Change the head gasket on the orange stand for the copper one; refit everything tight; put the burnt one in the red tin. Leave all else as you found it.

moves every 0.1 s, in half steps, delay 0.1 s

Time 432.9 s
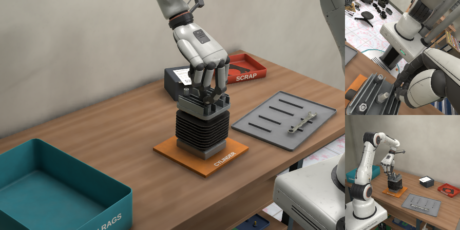C529 R527673587501600501569500428002t521554677i534578678m509578677r485561579l469559572e581575552

R504488497t500498500i500502500m500503500
R504486497500492500500t500496500i500505500m500504500r500499502l500499502
R502490500500462500500i499505500
R502496498500428500500i499503500r500497508l501497507
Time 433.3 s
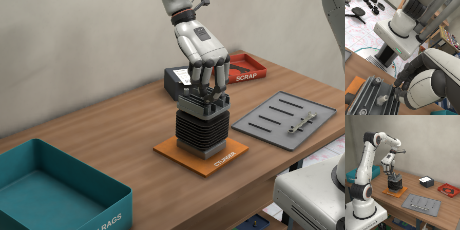C529 R528671587500600500567500426008t521552677i534581678m509581677r485561580l468559572e582575552

R501498496502406500500r500498505l502496506
R501496496502396500500m500501500r501496506l501498507
R501496496502392500500r501497505l501499505
R504494497502390500500l500501504
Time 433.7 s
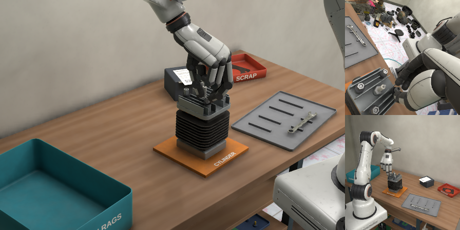C529 R527670586499600499598501480013t521549677i533584678m509583678r486557587l469555579e582573544

R504494497504390499500r500500503l501500503
R504494497504388499500r500501502
R503494495502390500500
R504494497502390500500r499501502
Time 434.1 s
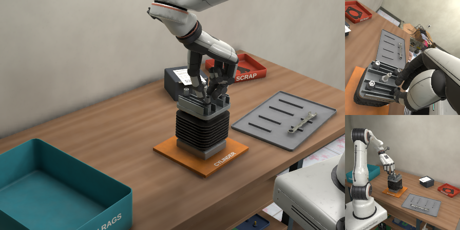C529 R528670586500600499581501559013t521549677i533584678m509584678r486556592l470555584e595566533

R504496499504392501500
R504496499502392502500
R506496497502394502500r500501501
R506496499502400502500
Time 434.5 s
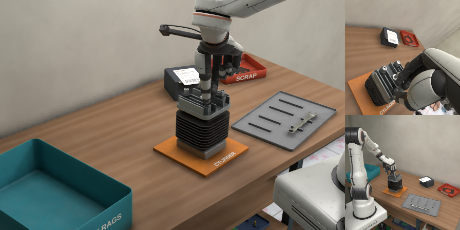C529 R528670586501600499502501600013t521549677i533584678m509584678r486556593l470555584e624562524

R506496501503418504500
R504496501501440504500
R504498501500448502500
R502502502500456502500t500505500i500496500m500496500
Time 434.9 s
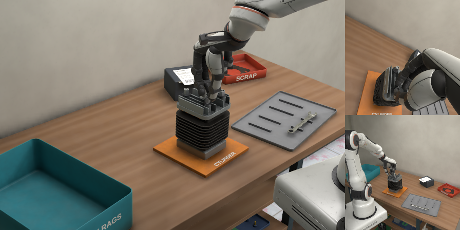C529 R529669585501600500452501588013t521549677i533584678m509584678r486557594l470555584e634563519

R503514504501470504500t500506500i500495500
R501522504501484504500i500495500m500496500
Rt500505500i500495500m500496500
R502504502t500501500i500495500m500501501
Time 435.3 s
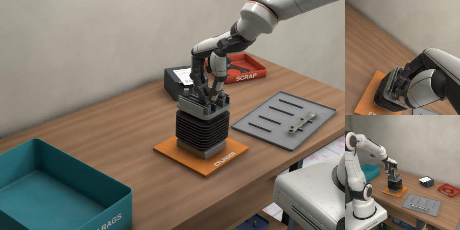C529 R528673586500600500432500574005t521554677i533579678m509580678r486557594l470555584e634563517

Rt500501499i500494499m500501500
R502500500500500500500t500506498i500498499m500498499r500500499
R502500500500506500500t501510497i499497498m500496498r500500496l500500496
R502500500500522500500t501509498l501501496
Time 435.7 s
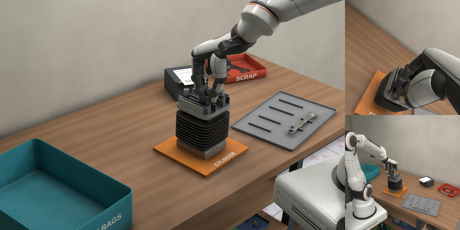C529 R528673586500600500433500574003t521554677i534576678m509580678r486557594l470555584e634563517

R500500498500536500500r500500496
R500500498500550500500t501509497i498495498m500496498r500500496l501501496
R500500500500562500500r500500496
R500500502500568498500t502510497i498494498m499495498r500501496l500501497
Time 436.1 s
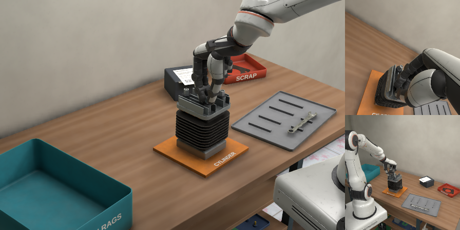C529 R528673585500600500453500588001t521556677i534577678m509580678r486557589l470556580e633563520

R498502502498578498500t501510497r500501496l500501497
R498500500498590498500i499494498r500501496l500501497
R500502500498600498500r500501496l500501497
R500502502498604498500
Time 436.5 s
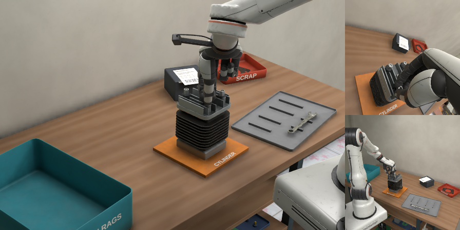C529 R528673586499600501520500598001t521556677i534577678m508579678r486558583l470558575e613562527

R500502502498604498500r499502498l500501498
R500502502495606497500
R502502502495606497500
R502502502496604499500r500502498
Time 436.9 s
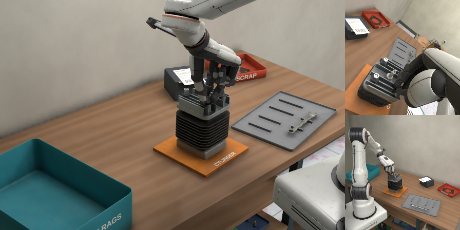C529 R527673586499600501578500562001t521556677i534577678m508579677r486559581l469559573e595566533

R504502501496606501500
R504502501496606501500
R504502501496606501500
R504502501496608501500i499496498m500497498
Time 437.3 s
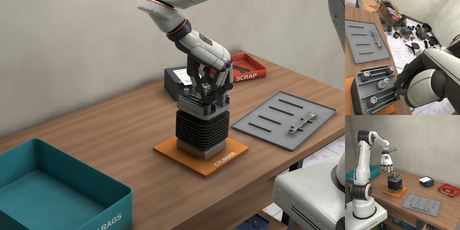C529 R527673587500600502598500479000t521556677i534577678m508578677r486561579l469559572e581574546

R504502499496592501500t500505498i499498499m500499499
R504502499496570503500t500499500i500501500m500500501
R504498497496542503500m500501500
R504494497t500498500i500502500m500502500
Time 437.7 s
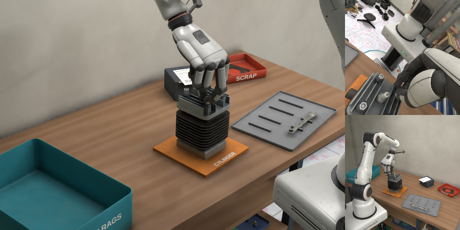C529 R528673587501600501571500429001t521555677i534577677m508579677r486561579l469559572e581575552

R502490498498500502500t500498500i500503500m500503500
R502486498t500497500i500504500m500504500
R502486498500476502500t501496499i500505500m500504500r500499502l500499502
R502492498500442502500m500502500r500497509l501497507
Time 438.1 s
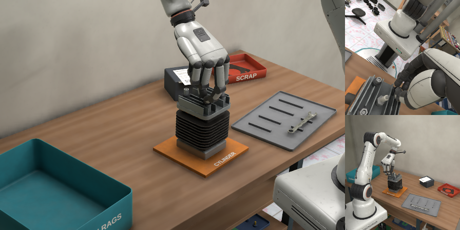C529 R528671587501600500568500426009t521551677i534581678m508582677r486561579l469559572e582575551

R501496496500414500500t501498500r500498506l501498505
R501496496502400500500r500499504l502497506
R502496498502394500500m501500500r500497505l501498504
R504496497502392498500r500497505l501498504
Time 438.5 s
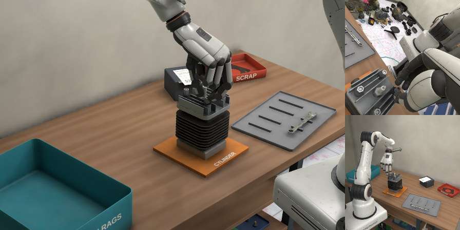C529 R527670586499600500599501483014t522548677i534584678m508584677r486558586l470555579e583572543

R504496497502392498500r500498504
R503494495502388500500r500500502l500500502
R503494495502390500500r500501502l500501502
R504494497504392499500
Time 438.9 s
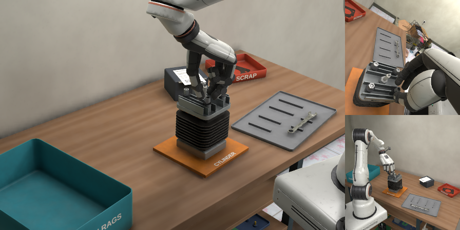C529 R528670586500600499585501552014t522548677i534584678m509584677r486556591l470554583e593567534

R504494497502390502500r500501502
R506496497502390502500
R506496499502394502500
R506498499502396502500
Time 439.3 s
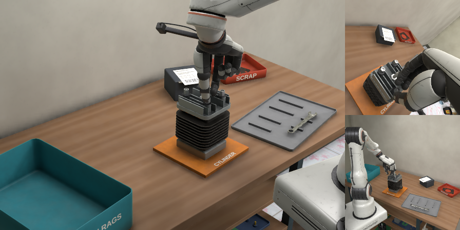C529 R528669586501600499521500598014t522548677i534584678m509584677r486557594l470555584e616562527

R504496499501410504500
R504496499501430504500
R504496501501446504500
R504500501500454502500t500503500i500499501m500499501
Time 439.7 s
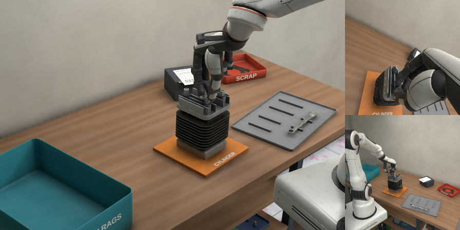C529 R528670585501600499455501589014t522548677i534584678m509584677r486557594l470555584e633563520

R503510504502464502500t500505500i500496501m500496501
R501522504503478504500t500505500i500495500m500495500
R502520502t500505500i500493500m500494500
Rt500505500i500493500m500499500
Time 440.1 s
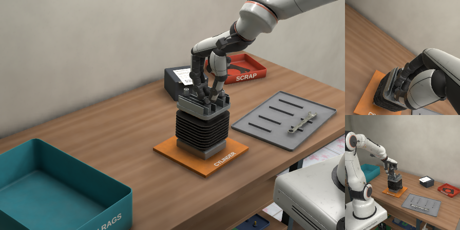C529 R528673586501600501433500574006t522553677i534580678m509580678r486557594l470555584e634563517

Rt499500500i500494500
Rt500504498i499498498m499497498r500500499
Rt500508497i498498498m499494497r500500496l501501497
Rt501509497l501501496
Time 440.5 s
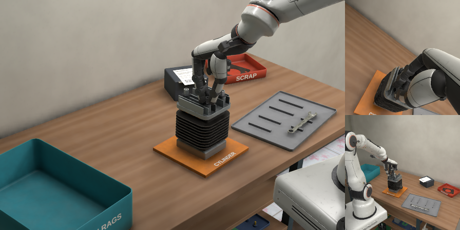C529 R529673586500600501433499574002t521554677i534576678m509579678r486557593l470555584e635563517

R502498502500498500500i499497499r500500496
R500500502r500500496l501501496
Rr500500496
Rm500496499r499500496l501501497
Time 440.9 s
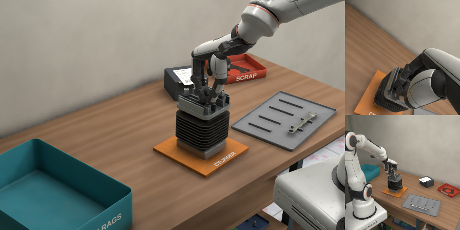C529 R528673586500600500432500574001t522555676i534577678m508578677r486557588l470557579e634563517

Rt500509498i499496499r499501496l500501497
Rt500510497i499496498m500495498r500501496l500501497
R502500500498508500500t501511497i499495498r500501496l500501497
R502500498498526500500r500501497l500501497
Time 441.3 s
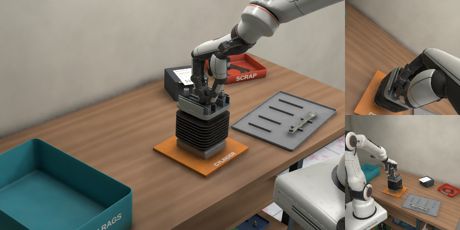C529 R528673586500600500433500574001t522555677i534576678m509578678r486558583l470558575e634563517

R500500498500540500500t500509497i499496499r499502498
R500500498500550498500t500510496r499502498l500501498
R500500500500562498500t500510497i498495498
R500502500500570500500r500502499
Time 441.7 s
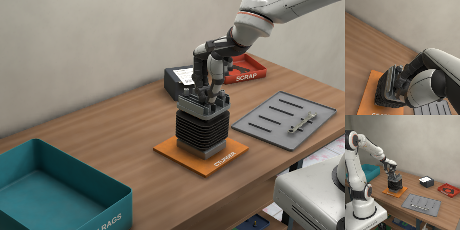C529 R528673585500600500454500589001t521556676i534577678m509578678r486559580l469559573e633563520

R498502500498580500500
R498502500498592498500
R500502500498602498500
R500502500498606498500
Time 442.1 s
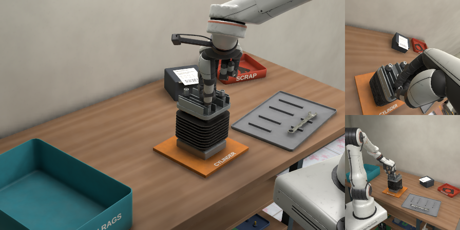C529 R528673586499600500511500599001t521556676i533577678m509578678r486561580l469559572e618562526

R500504500497604496500
R500504502495604497500
R502504502496606499500
R502504502498608498500
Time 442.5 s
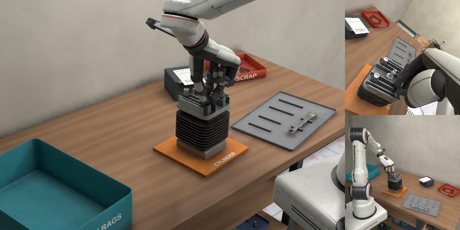C529 R527673586499600501578500562001t521556676i533577678m509578678r486561580l469559572e595566533

R504504499498606498500
R504504499496604501500
R504504499496604501500
R504504499496606501500t500509497i499496499
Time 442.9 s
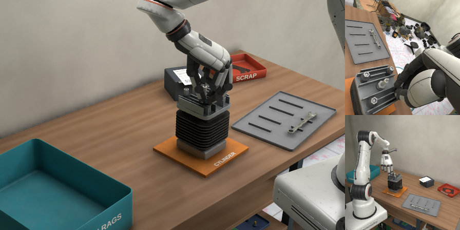C529 R527673587500600502599500488001t521556676i533577678m509578678r486561580l469559572e582573543

R504502499496590503500t500504498i500498499m500498499
R504502499496568503500t500499500i500501500m500501500
R504500497498538502500m500501500
R504494497498512502500t500499500i500502500m500502500
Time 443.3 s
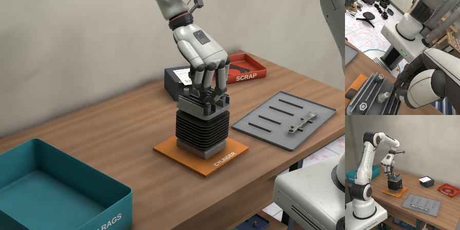C529 R528673587501600501567500426002t521554676i534577678m509579677r486561580l469559572e581575552

R504488497t500498500i500503500m500503500
R502484498t500497500i500504500m500504500
R502486498500474500500t500496500i499505500m500504500r500499502l501498505
R502494498500438500500i500504500r500497509l500498505
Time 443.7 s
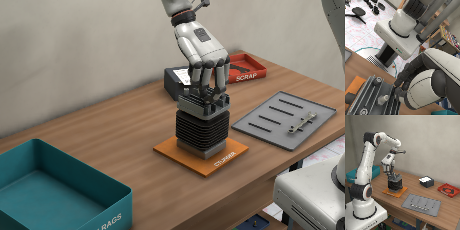C529 R528671587500600500566500425008t521552677i534581678m509582677r486561580l469559572e582575552

R499496496500412500500i500502500r500498506l501497508
R501496496502398500500r500499504l500499505
R503496495502392500500r500500503l500500504
R503496495502390498500l500500502
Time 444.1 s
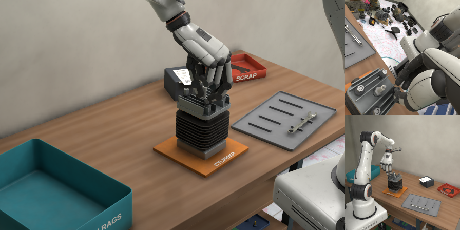C529 R527670586499600500599501484014t521549677i534584678m509584678r486558587l469556580e583572542

R502494498502388498500r500500503l501500502
R502494498504392499500r500500503l501500502
R504494497502392502500r500500503l501500502
R505494495502390500500r500500503
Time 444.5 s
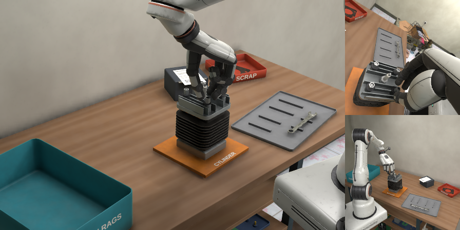C529 R527670586500600499585500553014t521549677i534584678m509584678r486558590l469556582e593567534

R506496497502390500500r500499502l500499501
R504496497502390502500r500499502l500499501
R504496499503392504500
R506496499503398504500
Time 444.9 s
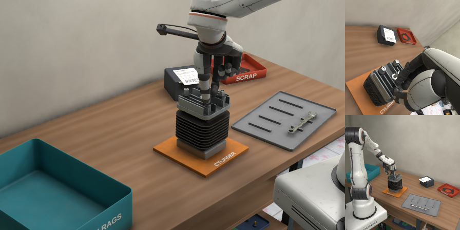C529 R528670586501600499508501600014t521549677i534584678m509584678r486557594l469555584e622562525

R506498499502412502500
R504496499500432502500
R502496502501446504500
R503500504501452504500t500503500i500498500m500498500
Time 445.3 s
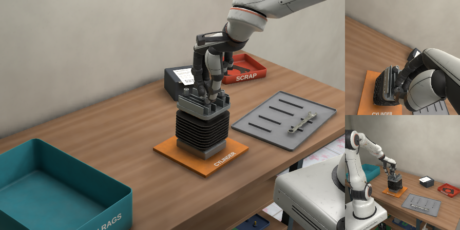C529 R528670585502600500455501589014t521549677i534584678m509584678r486557594l469555585e633563520

R505512503501466504500t500505500i500495500m500496500
R503522504500482502500t500505500
R502520502500492502500t500505500i500495500m500496500
Rt500505500i500495500m500496500
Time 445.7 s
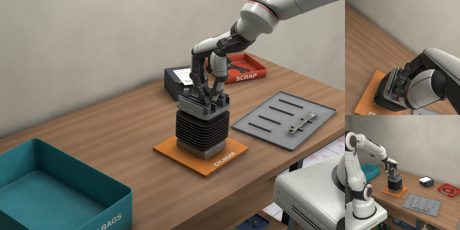C529 R529673586501600500432501574006t521553677i534580678m509581678r486557594l469555585e634563517

Rt500500499i500495500m500501500
Rt500502500i500498500m500499500
R502500500500504500500t501506498i499498499m500498499r500500499l501500499
R502500498500518500500t501510497i499497498m500495498r500500496l501501496
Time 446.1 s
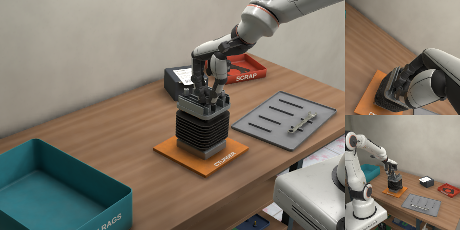C529 R529673586500600500432500574004t521553677i534577679m509580678r486557594l469555585e634563517

R500500498498534500500
R500500498498546500500i499495498m500495498r500500496l501501496
R500500500500558498500t501509497r500500496l501501496
R500500500500568500500t502510497m499493497r500500496
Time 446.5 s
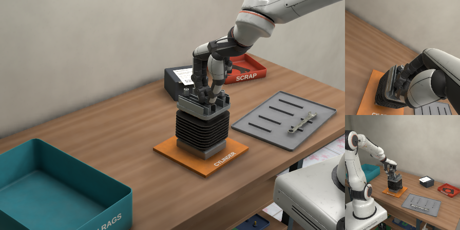C529 R528673585500600500455500589001t520556676i534577678m510580679r486557589l470556580e631563521

R498502502498576500500t502510497i498495498r500501496l500501497
R498502502496590499500m499492496r499501496l500501497
R498502500496600499500m499493497r499501496l500501497
R500502500496602499500r499501496l500501497
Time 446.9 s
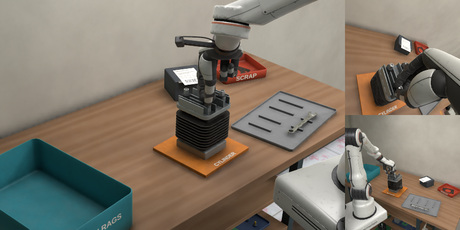C529 R528673586499600501505499600001t521556676i534577678m509579678r486558585l470558576e620562525

R500502502498604498500
R500502502497606496500t501511497m500494497r500502498l500501498
R502502502495606497500
R502504502496606499500
